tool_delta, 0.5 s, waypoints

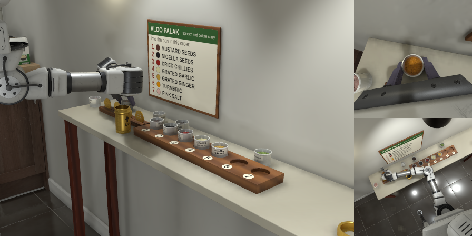R -220 504 1786, 26 80 54, 90 0 -44, 50. Camera 536, 0 31 95, 100 0 0

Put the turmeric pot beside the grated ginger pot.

R510501486500500500490
